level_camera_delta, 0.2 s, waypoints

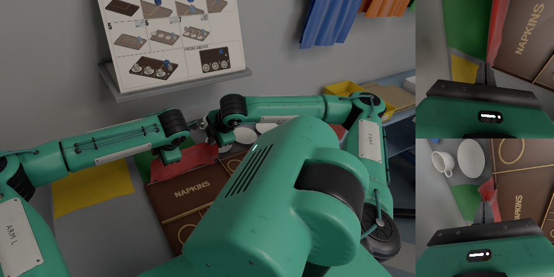R 61 630 717, -21 90 38, 42 43 -80, 2. L -98 629 627, -21 90 38, 43 43 -79, 2. Base. Camera 774, 5 65 75, 100 -8 0

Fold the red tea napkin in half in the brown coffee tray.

R503516504498499499498 L502516503498500499498 B500501500
